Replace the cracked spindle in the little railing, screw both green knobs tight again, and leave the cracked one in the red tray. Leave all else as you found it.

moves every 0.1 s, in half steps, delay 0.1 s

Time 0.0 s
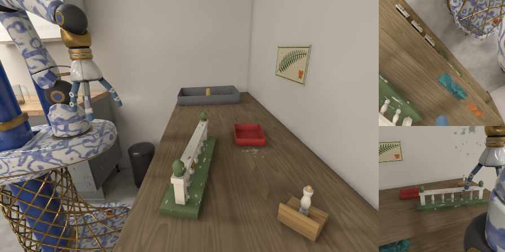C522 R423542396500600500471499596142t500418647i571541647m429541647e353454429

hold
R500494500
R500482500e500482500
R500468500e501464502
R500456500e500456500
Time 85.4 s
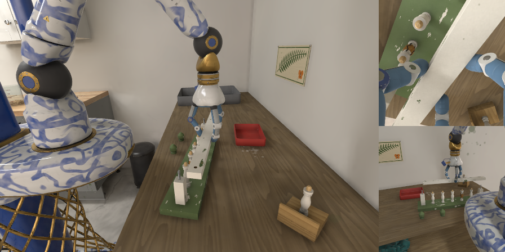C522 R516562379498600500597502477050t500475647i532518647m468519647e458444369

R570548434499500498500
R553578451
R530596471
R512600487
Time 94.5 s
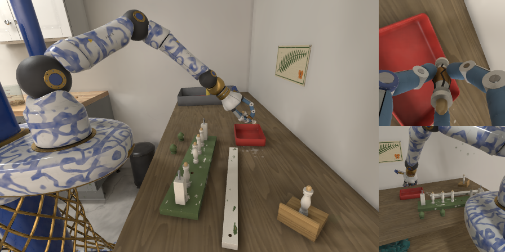C522 R561576447570572500536465414014t500485646i513507646m487507646e456480435

R508524493
R510538494
R507546496
R503544497
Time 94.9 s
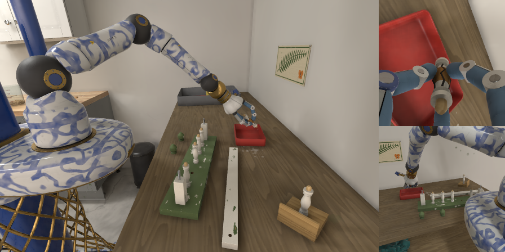C522 R563581446570572500536465413014t500485646i514507646m487507646e457484435

R502534499
R500522500
R500508500
hold
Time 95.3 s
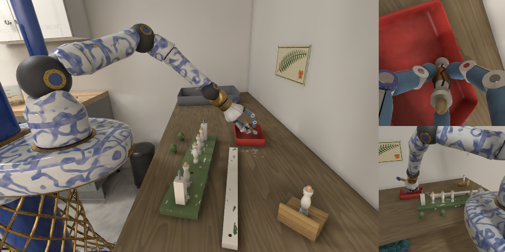C522 R563589446570572500536465413014t500485646i514507646m487507646e459491437

hold
hold
Rt500507497i491495496m508495496
R500500500499500498500t500502499i497498499m503498499
Rt500499500i501500500m499500500
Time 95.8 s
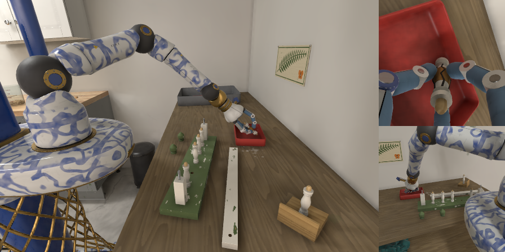C522 R563589446570571500536465414014t500485646i514507646m487508646e459491437

Rt500499500i501500500m499501500
Rt500498500i501501500m499501500
Rt500498500i502501500m498501500
Rt500494500i505503500m495503500
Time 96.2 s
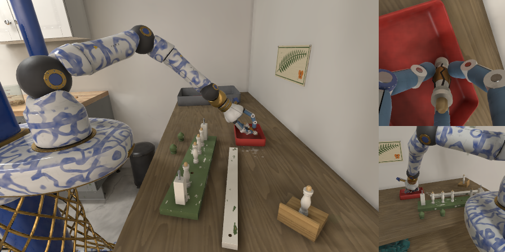C522 R563589446570571500536464414019t500482646i516508646m485509646e458491437

Ri505503500m495503500
Ri504503500m495503500
Rt500498500i502502500
hold
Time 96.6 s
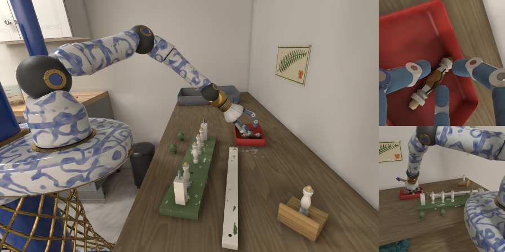C522 R563589446570571500536464414029t500477646i520511646m480511646e458491437

hold
hold
hold
hold
